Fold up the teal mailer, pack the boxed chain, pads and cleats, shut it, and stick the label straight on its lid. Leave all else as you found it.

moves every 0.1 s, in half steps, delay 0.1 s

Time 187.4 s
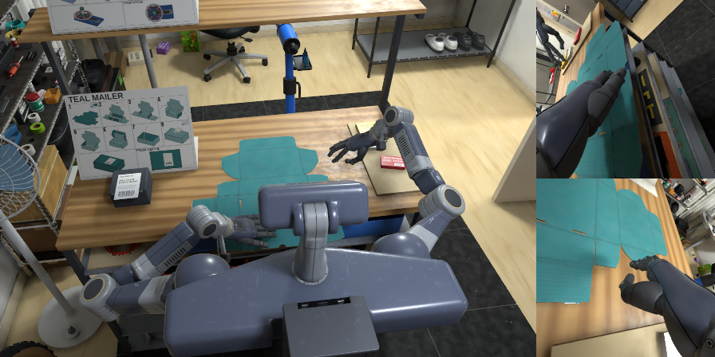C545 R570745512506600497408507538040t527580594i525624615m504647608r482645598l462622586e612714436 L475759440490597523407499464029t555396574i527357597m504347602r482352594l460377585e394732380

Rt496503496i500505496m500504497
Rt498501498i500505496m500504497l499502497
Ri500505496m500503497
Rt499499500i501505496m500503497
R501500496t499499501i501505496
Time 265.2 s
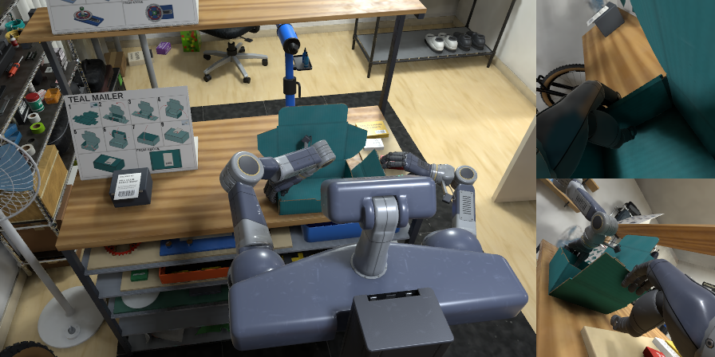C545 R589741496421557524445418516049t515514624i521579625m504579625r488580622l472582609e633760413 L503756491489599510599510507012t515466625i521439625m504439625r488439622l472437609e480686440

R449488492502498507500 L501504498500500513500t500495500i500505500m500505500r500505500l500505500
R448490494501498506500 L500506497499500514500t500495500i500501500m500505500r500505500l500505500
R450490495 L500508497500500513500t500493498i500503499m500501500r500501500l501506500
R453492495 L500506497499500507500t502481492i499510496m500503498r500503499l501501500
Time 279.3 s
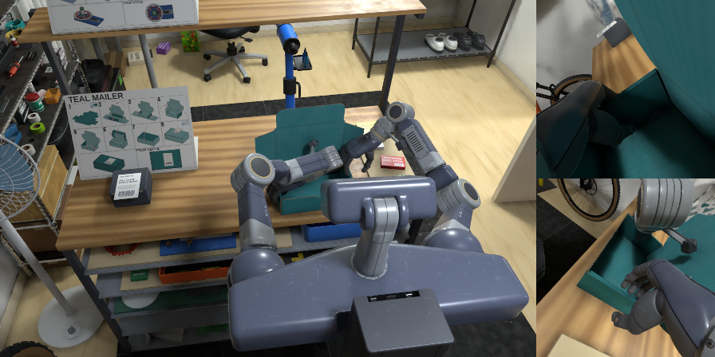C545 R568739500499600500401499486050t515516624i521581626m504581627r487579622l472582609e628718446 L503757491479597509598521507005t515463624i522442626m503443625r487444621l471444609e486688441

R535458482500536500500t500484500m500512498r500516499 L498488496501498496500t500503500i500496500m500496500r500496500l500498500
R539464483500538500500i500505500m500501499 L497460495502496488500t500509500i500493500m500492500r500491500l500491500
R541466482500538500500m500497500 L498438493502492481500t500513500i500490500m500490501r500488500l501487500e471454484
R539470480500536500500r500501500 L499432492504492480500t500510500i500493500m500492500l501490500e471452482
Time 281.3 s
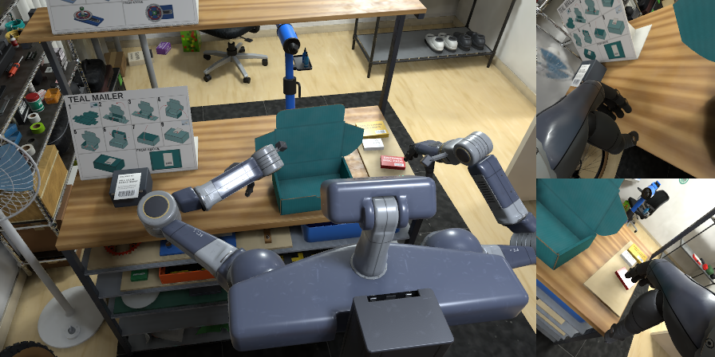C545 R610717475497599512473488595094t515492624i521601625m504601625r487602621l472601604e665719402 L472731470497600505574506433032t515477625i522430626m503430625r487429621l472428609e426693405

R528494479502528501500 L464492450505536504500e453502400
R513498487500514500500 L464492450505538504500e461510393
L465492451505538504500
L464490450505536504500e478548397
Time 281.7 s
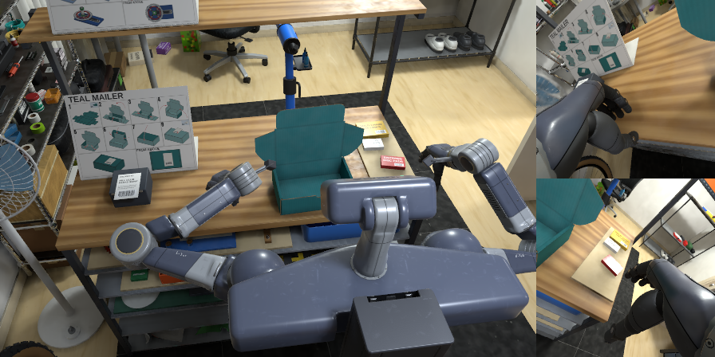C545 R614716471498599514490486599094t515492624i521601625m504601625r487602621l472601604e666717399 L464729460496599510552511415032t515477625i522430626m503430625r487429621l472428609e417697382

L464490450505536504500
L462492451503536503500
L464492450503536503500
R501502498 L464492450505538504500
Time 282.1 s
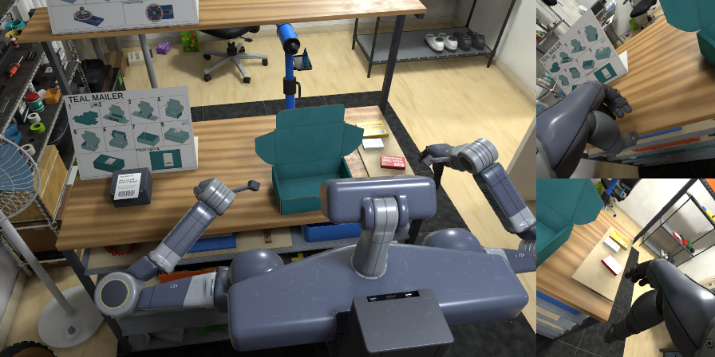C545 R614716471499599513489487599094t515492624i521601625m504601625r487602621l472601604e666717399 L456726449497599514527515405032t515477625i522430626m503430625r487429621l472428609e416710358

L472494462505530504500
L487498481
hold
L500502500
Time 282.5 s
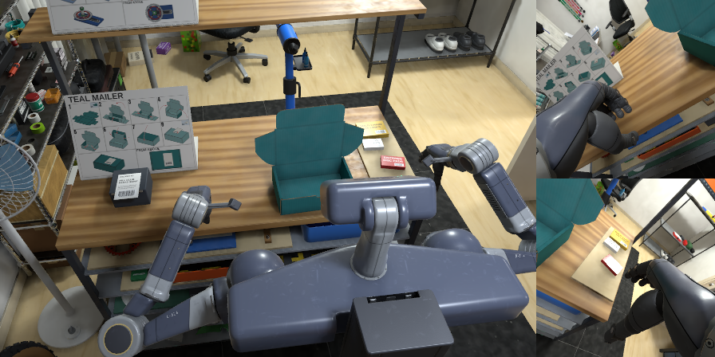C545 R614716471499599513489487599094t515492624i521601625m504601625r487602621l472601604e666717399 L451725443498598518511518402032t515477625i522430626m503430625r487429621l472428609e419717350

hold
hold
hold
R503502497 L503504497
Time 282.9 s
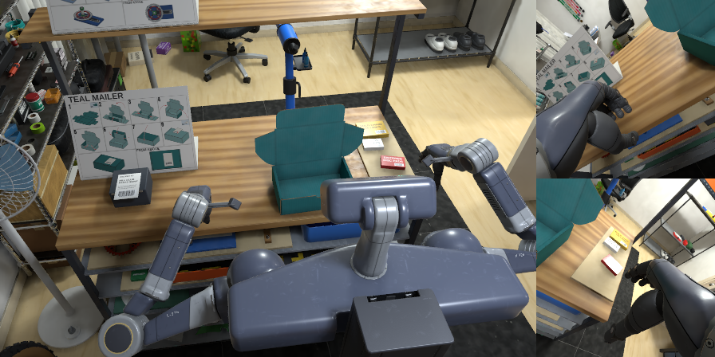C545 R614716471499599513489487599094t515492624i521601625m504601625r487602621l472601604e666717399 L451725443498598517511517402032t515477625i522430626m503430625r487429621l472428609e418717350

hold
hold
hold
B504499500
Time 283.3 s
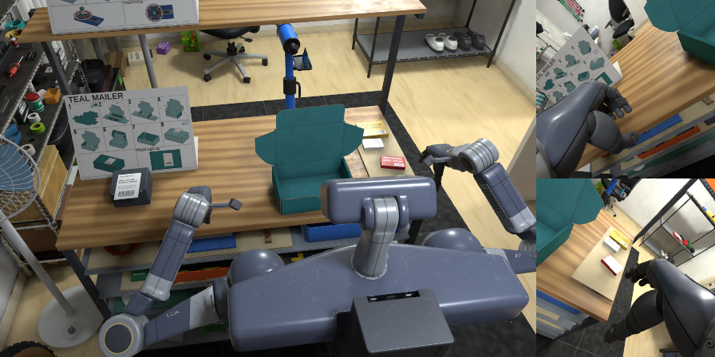C545 R615716471499599513489487599094t515492624i521601625m504601625r487602621l472601604e666718399 L452725443498599517511517402032t515477625i522430626m503430625r487429621l472428609e418717350

B514498500
B528496501
L499504507 B540494501
B546493501
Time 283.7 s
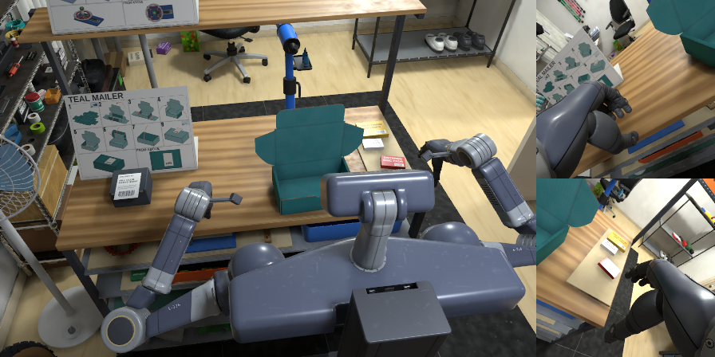C545 R615715478499599514489486598094t515492624i521601625m504601625r487602621l472601604e666718405 L452724450498598518511518402032t515477625i522430626m503430625r487429621l472428609e419717356

B544493501
B535495501
B522497501
hold
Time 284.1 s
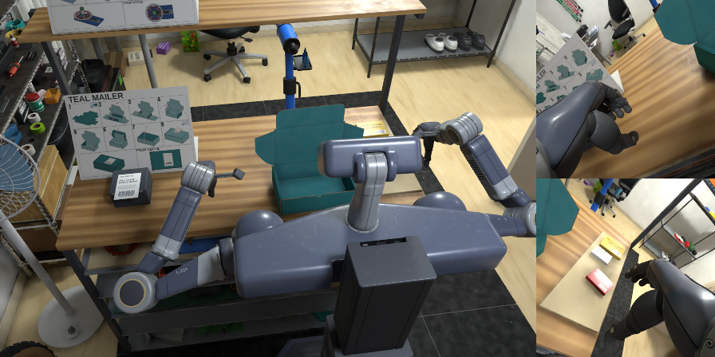C545 R615717500498599513489487599094t515492624i521601625m504601625r487602621l472601604e667718426 L452725471498599517511517402032t515477625i522430626m503430625r487429621l472428609e419717376

hold
hold
hold
hold
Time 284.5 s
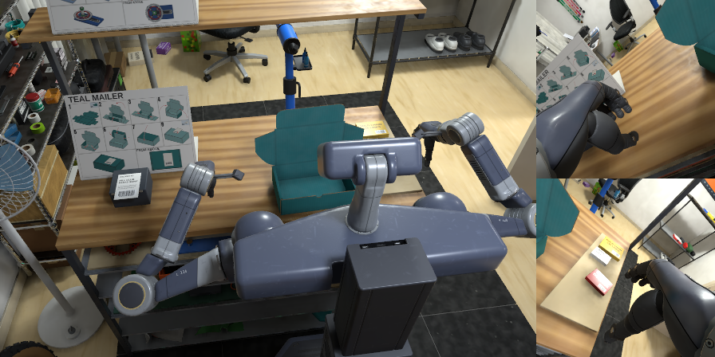C545 R615715497499599514489486598094t515492624i521601625m504601625r487602621l472601604e667718426 L452724468498598518512518402032t515477625i522430626m503430625r487429621l472428609e420717375

hold
hold
hold
hold
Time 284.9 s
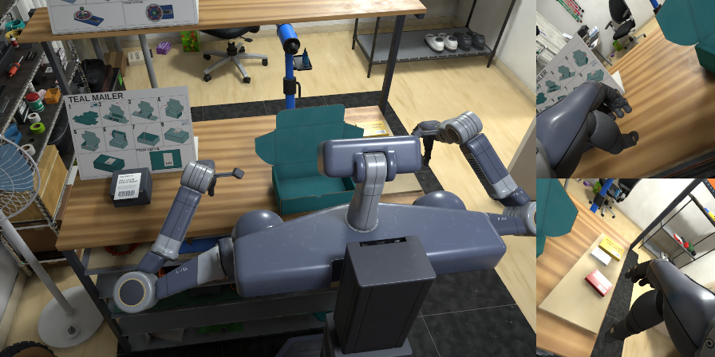C545 R615716499499599513489487598094t515492624i521601625m504601625r487602621l472601604e667718426 L452725470498599517512517402032t515477625i522430626m503430625r487429621l472428609e419717376

hold
R494510523
R487518551497500500500
R482524573496500499500
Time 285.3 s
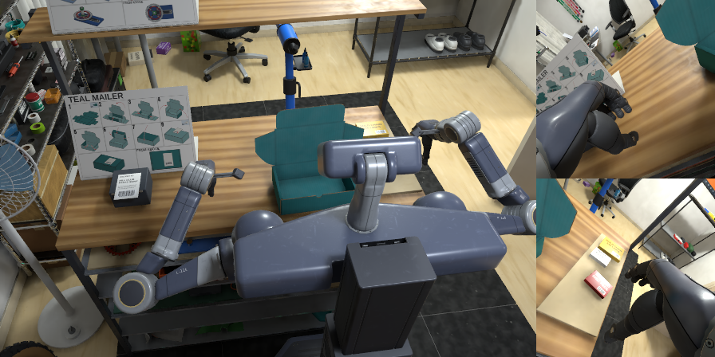C545 R613718504498599512489488599094t515492624i521601625m504601625r487602621l472601604e666717430 L452725469498598517512517402032t515477625i522430626m503430625r487429621l472428609e419717376

R479528586496500499500e477482564
R478530590496500499500e474482564
R478530590496500499500e468488564
R478528590e463490565
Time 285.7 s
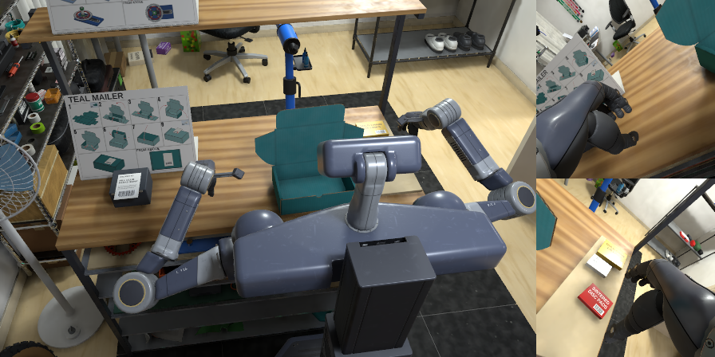C545 R609724523499600508489492599094t515492624i521601625m504601625r487602621l472601604e660715444 L452725469498599517512517402032t515477625i522430626m503430625r487429621l472428609e419717376

R477528592497500500500e458490564
R478530590496500499500e454488563
R478530590e451486561
R480530592498500499500e446484560
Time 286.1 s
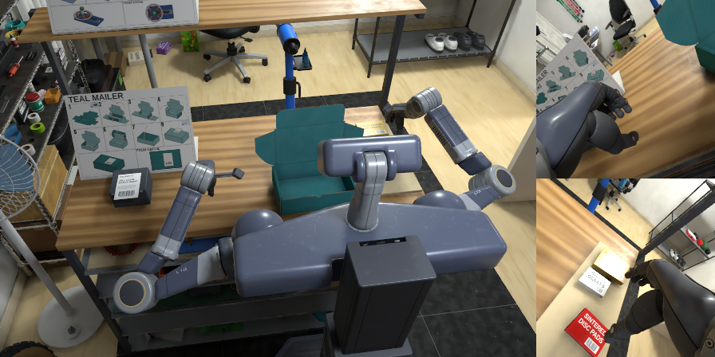C545 R605729541499600504488496599094t515492624i521601625m504601625r487602621l472601604e653714454 L452725469498599517512517402032t515477625i522430626m503430625r487429621l472428609e420717375

R478528593497500500500e439482559
R478528590497500500500
R478530588498500499500
R482536576498500499500
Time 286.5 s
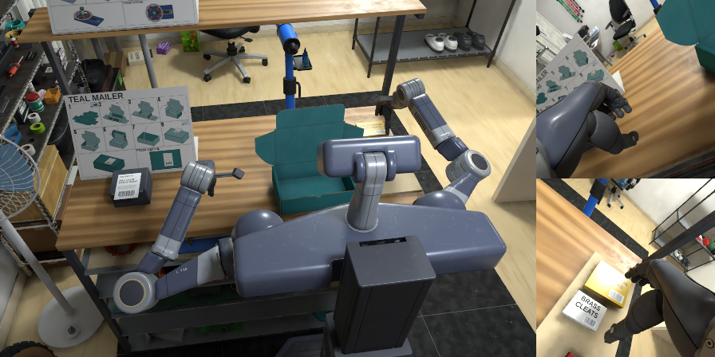C545 R599737564500600501488499599094t515492624i521601625m504601625r487602621l472601604e635711470 L452725469498599517512517402032t515477625i522430626m503430625r487429621l472428609e420717375

R487540564
R491546549
R494548536
R498532519
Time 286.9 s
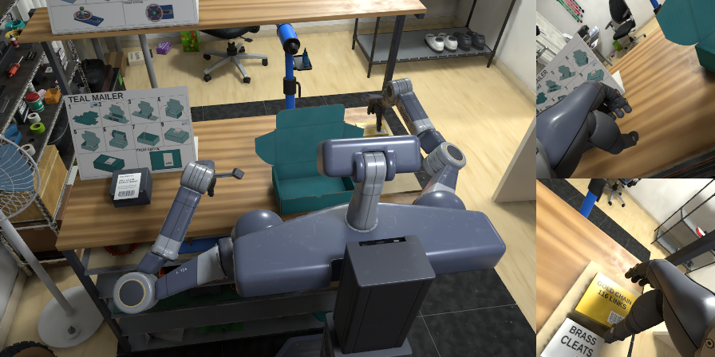C545 R597745575500600500488500599094t515492624i521601625m504601625r487602621l472601604e625711476 L452725469498599517512517402032t515477625i522430626m503430625r487429621l472428609e420717375

R500512503500500500500
R503502497
hold
R501502498
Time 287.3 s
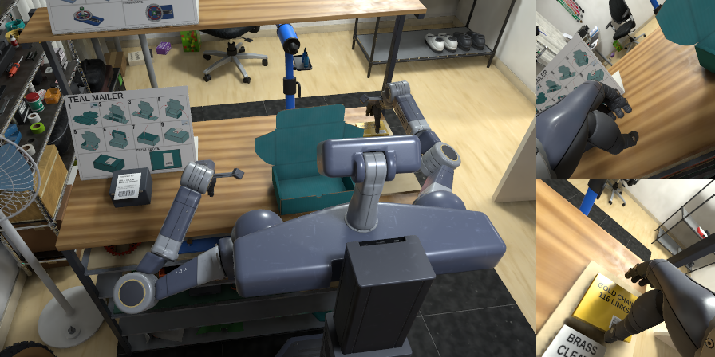C545 R597748576500600500488500599094t515492624i521601625m504601625r487602621l472601604e622712477 L452725469498599517512517402032t515477625i522430626m503430625r487429621l472428609e420717375

R501510498
R500520497
R500524497
R503524497
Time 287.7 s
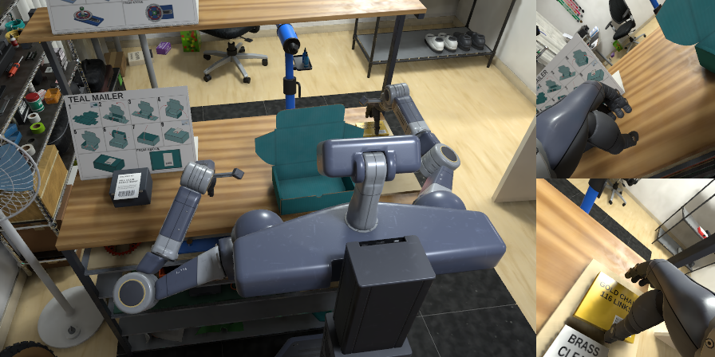C545 R596751577500600500488500599094t515492624i521601625m504601625r487602621l472601604e622713477 L452725469498599517512517402032t515477625i522430626m503430625r487429621l472428609e420717375

R503524497
R500524497
R500514497
hold
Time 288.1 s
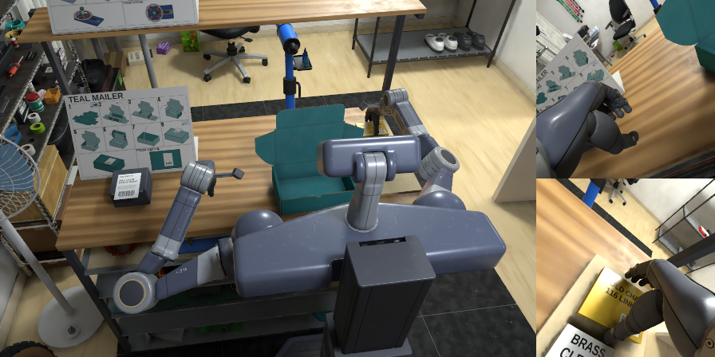C545 R597755576500600500488500599094t515492624i521601625m504601625r487602621l472601604e622716476 L452725469498599517512517402032t515477625i522430626m503430625r487429621l472428609e420717375

Rt500501500
hold
hold
hold
R501502498
hold
R501500498
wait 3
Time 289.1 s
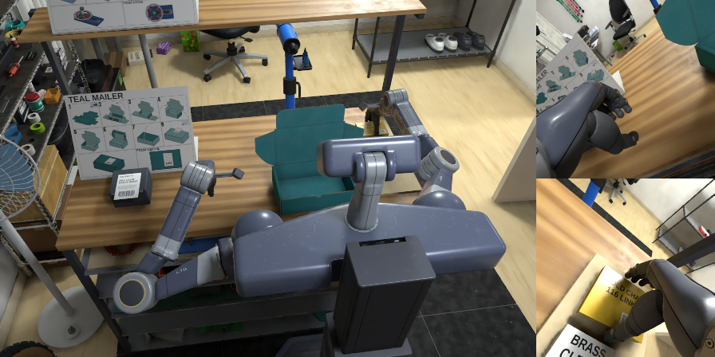C545 R597755577500600500488500599093t515493624i521601625m504601625r487602621l472601604e622716476 L452725469498599517512517402032t515477625i522430626m503430625r487429621l472428609e420717375

Rt500506500i500495500m500495500r500494500l500496502
hold
Rt500501500i500495500m500495500r500494500l500496502
Rt500498500i500495500m500495500r500494500l500496502
Ri500495500m500495500r500494500l500496502
Ri500499500m500495500r500499500l500496502
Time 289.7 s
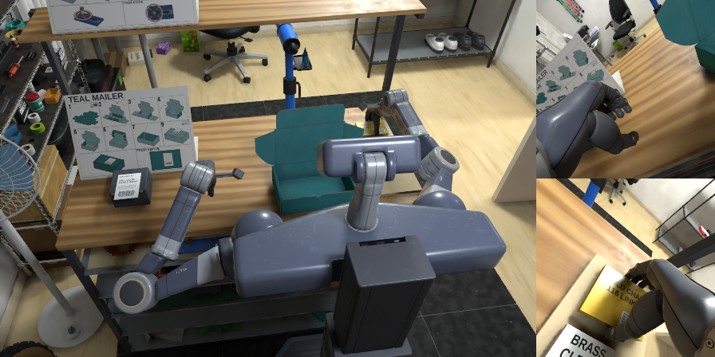C545 R597755577500600500488500599085t515495624i521594625m504595625r487594621l472596607e622716476 L452725469498599517512517402032t515477625i522430626m503430625r487429621l472428609e420717375

Ri500501500m500495500l500496502
Rt500503501i500499500m499500500r500499500l500496501
Rt500512502i500494501m500498500
Rt500521502i500489500m500496499r500497500
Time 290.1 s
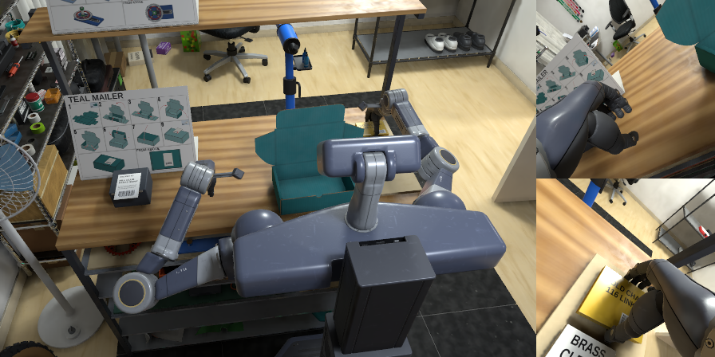C545 R597755577500600500488500599084t515493624i521593625m504592625r487593621l472590609e622716476 L452725469498599517512517402032t515477625i522430626m503430625r487429621l472428609e420717375

Rt500525501i500487500m501494499r500496500
Rt500523501m500493499
R501494498m500493500r500495500
R501480498
R498456496e502468501
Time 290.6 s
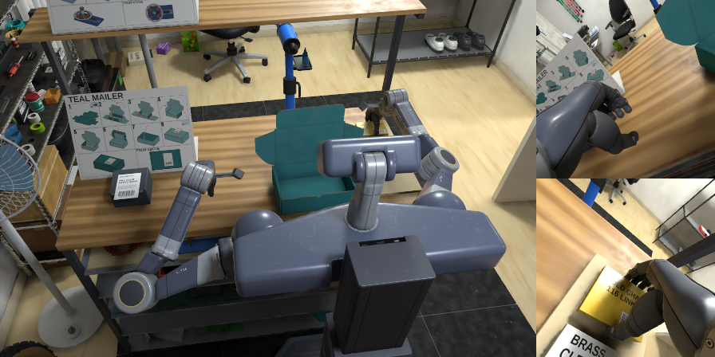C545 R597755577500600500488500599079t516498625i521591625m504592625r487592621l472589609e622716476 L452725469498599517512517402032t515477625i522430626m503430625r487429621l472428609e420717375

R496432492
R494412488
R493402484
R494422488
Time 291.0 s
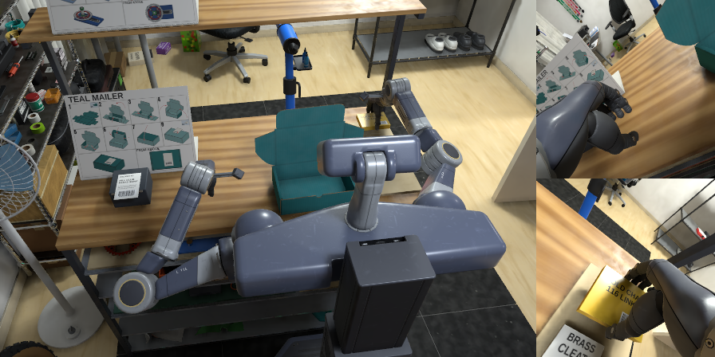C545 R596742576500600500488500599079t516497625i521591625m504592625r487591621l472589609e622709477 L452725469498599517512517402032t515477625i522430626m503430625r487429621l472428609e420717375

R498462493
hold
hold
Rt498521501
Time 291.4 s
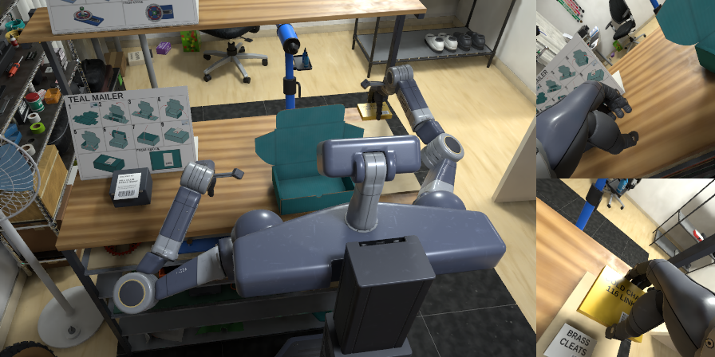C545 R595732574500600500488500599079t516497625i521591625m504592625r487591621l472589609e622704477 L452725469498599517512517402032t515477625i522430626m503430625r487429621l472428609e420717375

hold
R502500491
R504500470
R509498445e556510476
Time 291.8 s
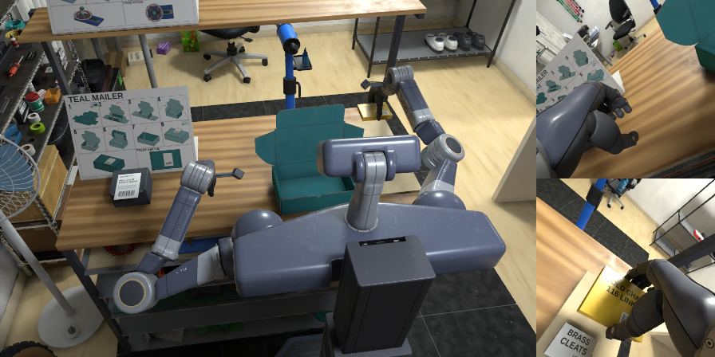C545 R595732573500600500488500599079t515497625i521591625m504592625r487591621l472589609e622704477 L452725469498599517512517402032t515477625i522430626m503430625r487429621l472428609e420717375

R512498422e574514463 Le498492506
R513498405e575518455
R514498400e569522450
R514498400e562518450
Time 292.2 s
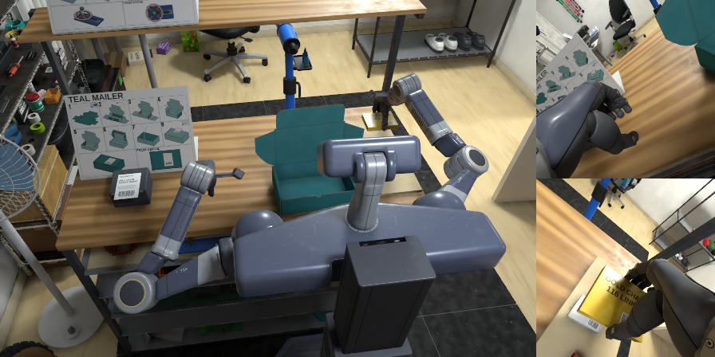C545 R597732556500600501488499599079t515497625i521591625m504592625r487591621l472589609e638709469 L452725469498599517512517402032t515477625i522430626m503430625r487429621l472428609e419717375

R512498399e557512449
R512502399e549516449
R514498400e544514449
R514498400499498502500e539512449
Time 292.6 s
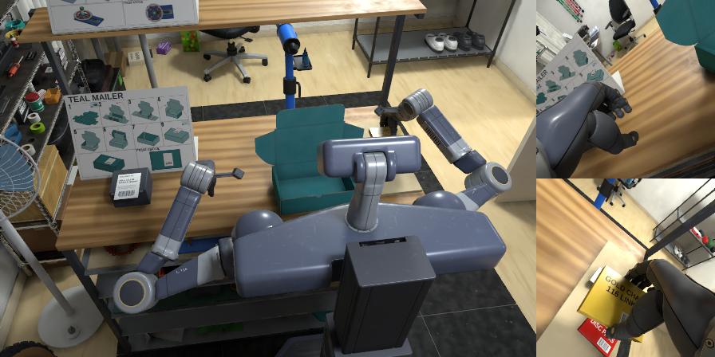C545 R600731535500600501488499599079t515497625i521591625m504592625r487591621l472589609e651714457 L452724469498599517512517402032t515477625i522430626m503430625r487429621l472428609e419717375

R512500399e539510446
R507498403
R490498407498498499500
R467498417
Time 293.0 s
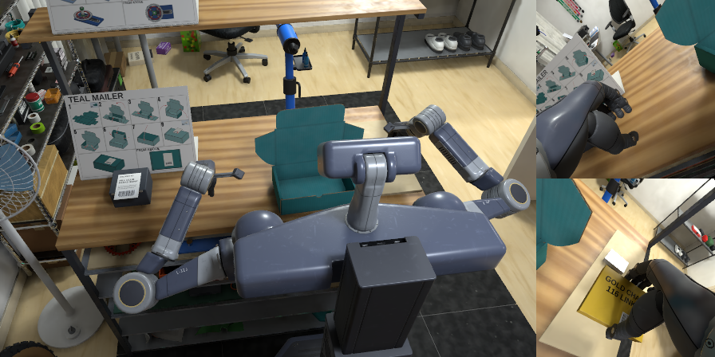C545 R602731513500600501488499599079t515497625i521591625m504592625r487591621l472589609e659718444 L452725469498599517512517402032t515477625i522430626m503430625r487429621l472428609e419717376

R438502440497496500500e495484516
R415502462
R402502477
R402504485
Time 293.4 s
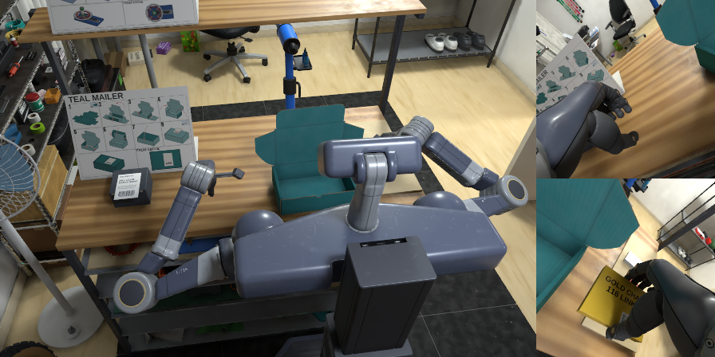C545 R587731502500600500485500599079t515497625i521591625m504592625r487591621l472589609e658716447 L452725469498599517512517402032t515477625i522430626m503430625r487429621l472428609e419717376

R402504487e441468576
R403504486e438466570
R403504486e427466567
R403504486502498501500
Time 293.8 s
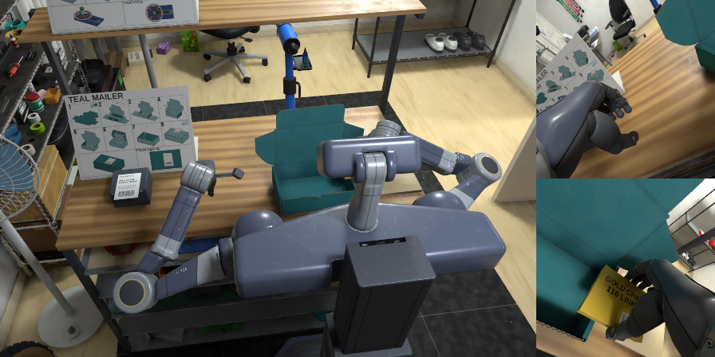C545 R563732499500600500485500599079t515497625i521591625m504592625r487591621l472589609e641708466 L452725469498599517512517402032t515477625i522430626m503430625r487429621l472428609e420717375

R405508487
R412516488
R438536491e442498527
R465560495e476516511
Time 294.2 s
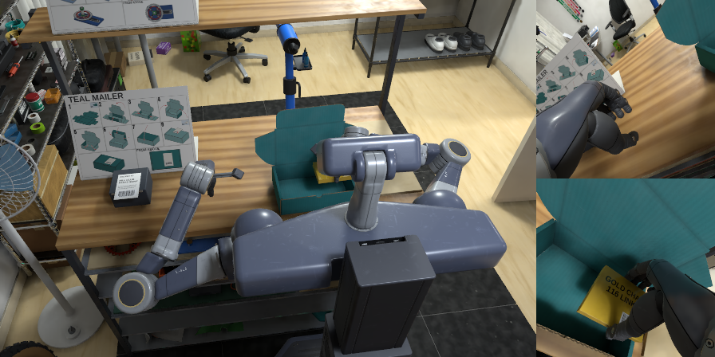C545 R545735497500600500484500599079t515497625i521591625m504592625r487591621l472589609e627707475 L452725469498599517512517402032t515477625i522430626m503430625r487429621l472428609e420717375

R488572498e497532500
R500574500e502538494
R504562501e511528493
R503550500
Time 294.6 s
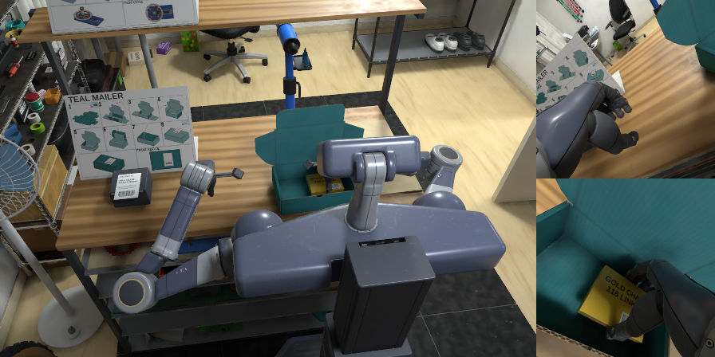C545 R542751497500600500484500599079t515497625i521591625m504592625r487591621l472589609e624713476 L452725469498599517512517402032t515477625i522430626m503430625r487429621l472428609e419717376

R501536498
R501524498
R501512498
R503504500
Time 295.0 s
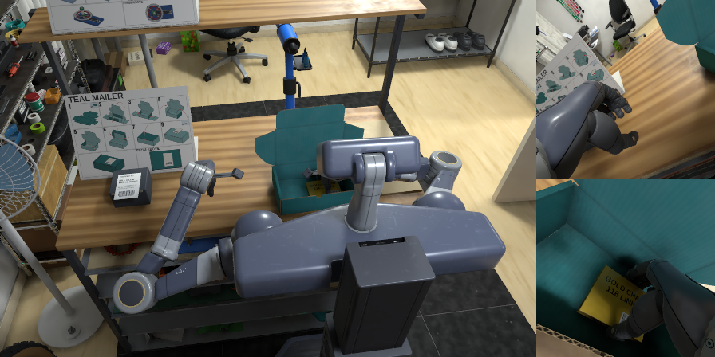C545 R542758497500600500484500599079t515497625i521591625m504592625r487591621l472589609e625718475 L452725469498599517512517402032t515477625i522430626m503430625r487429621l472428609e419717376

hold
Rt500520501i499487500m501493500r501495501
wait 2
L504500498
Ri499488501r500497500
hold
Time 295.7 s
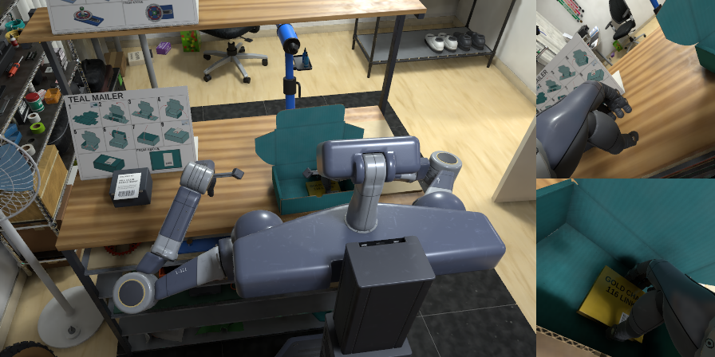C545 R542758497500600500484500599079t515497625i521590625m504591625r488591622l472589609e625718474 L452725469498599517512517402032t515477625i522430626m503430625r487429621l472428609e419717376

L503502500
R503502497
hold
Rt500510501i500494500m500497500r500498500
Rt500499500i500499500m500499500r500499500
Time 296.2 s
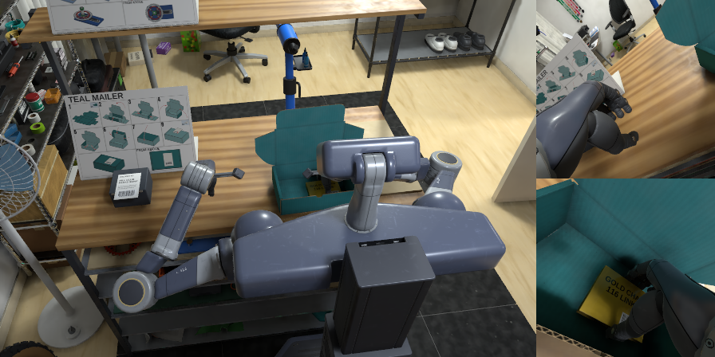C545 R542758497500600500484499599080t515496624i521591626m504591626r487591622l472589609e625718474 L452725470498599517512517402032t515477625i522430626m503430625r487429621l472428609e419717376

Rt500498500i500501500m500501500r500501500l500502500
Rt500498500i500503500m500503500r500503500
Rt500498500i500504500m500504500r500504500l500504499
Rt500496499i500507500m500509500r500509500l500507497
Rt500497500i500507500r500508500l500509496
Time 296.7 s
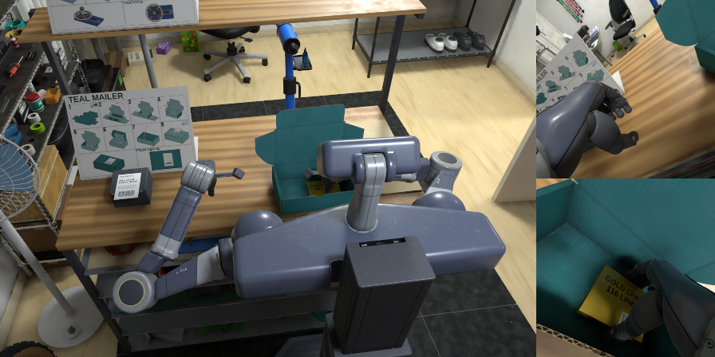C545 R542758497500600500484500599088t515493624i521595626m504595626r487595622l472592608e625718474 L452725470498599517512517402032t515477625i522430626m503430625r487429621l472428609e419717376

Rt500500501l500508496
hold
hold
R501490498
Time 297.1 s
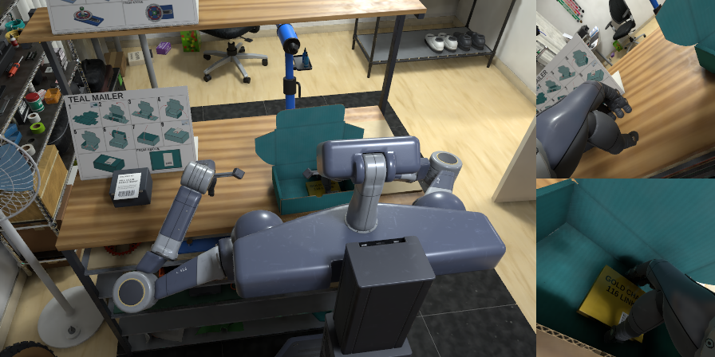C545 R542758497500600500484500599094t515492624i521601626m504602626r487602622l473599605e625718474 L452725470498599517512517402032t515477625i522430626m503430625r487429621l472428609e419717376

R501466498
R503438497e491462508
R501414496e491446511
R515410497e499446504
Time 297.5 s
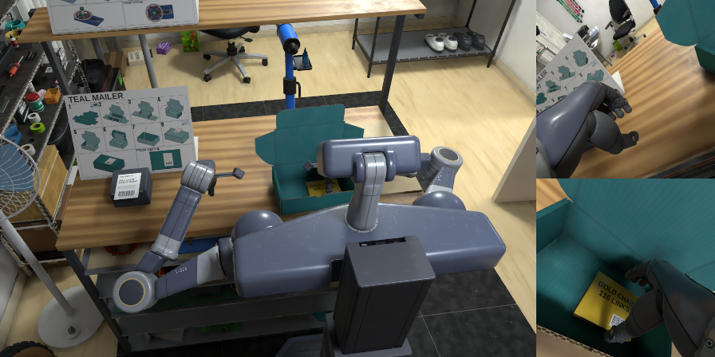C545 R542745497500600500484499599094t515492624i521601626m504602626r487602622l473599605e624711476 L452725470498599517512517402032t515477625i522430626m503430625r487429621l472428609e419717376

R538422500500502500500e523460493
R566446505e550474476
R589476508500504500500
R603494509500504500500
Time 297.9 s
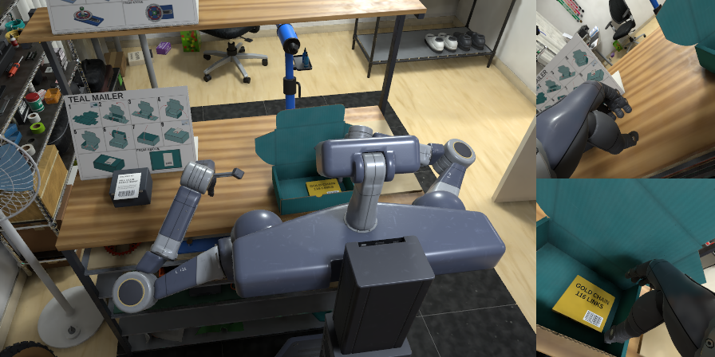C545 R552732498500600501486499599094t515492624i521601626m504602626r487602622l473599605e630706474 L452725470498599517512517402032t515477625i522430626m503430625r487429621l472428609e419717376

R605500511500504500500
R604498512500504500500e577518434
R604498512498506499500e572512430
R602498514498506499500e558512431
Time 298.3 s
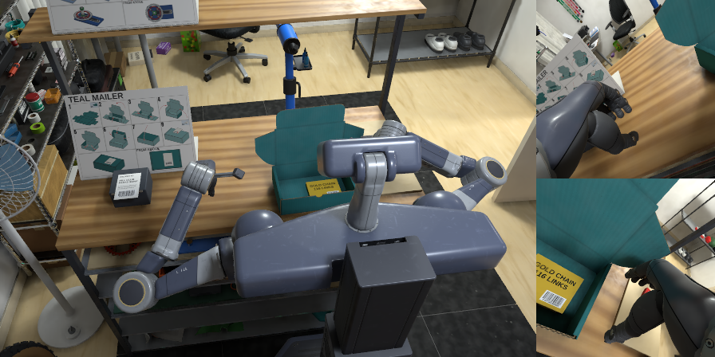C545 R578732501500600500490500599094t515492624i521601626m504602626r487602622l473599605e652712456 L452725470498599517512517402032t515477625i522430626m503430625r487429621l472428609e419717376

R601498518500508500500e550518432
R592504536500512500500e532514451
R574510561501520498500e512502482
R559514579501526498500e495492509
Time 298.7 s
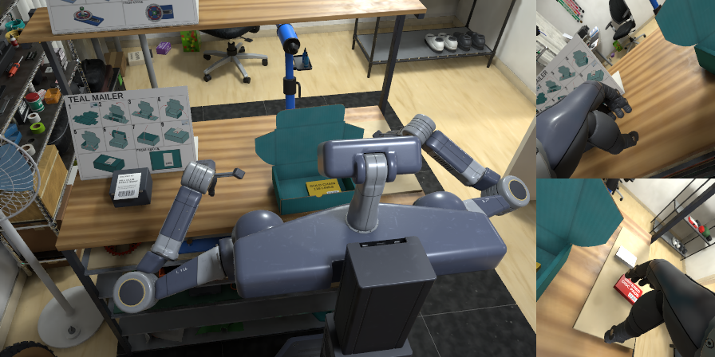C545 R596732507499600500497500600094t515492624i521601626m504602626r487602622l473599605e659716446 L452724469498598517512517402032t515477625i522430626m503430625r487429621l472428609e419717376

R549516589500530500500e483490527
R533512571500524500500e482490529
R513508531501512498500e493488515
R502502504e498492506
